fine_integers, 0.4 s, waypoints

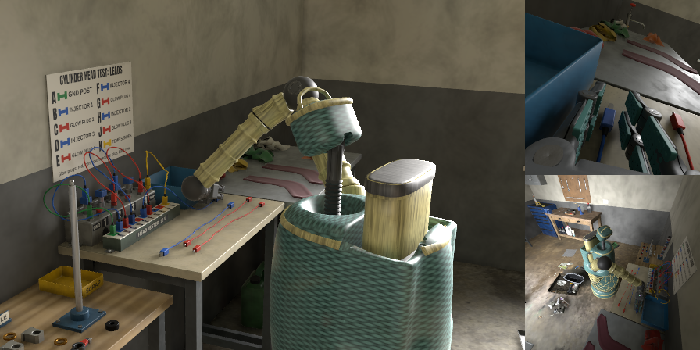R 739 -411 835, 28 -90 -34, -96 -29 0, 30. Base. Camera -654 1433 1561, 52 -81 -27, -84 -55 2
73868,-41147,83523,17079,-12695,12048,3011,0,0,0

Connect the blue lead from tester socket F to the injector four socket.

73868,-41161,83403,17104,-12711,12029,11,5,4,2
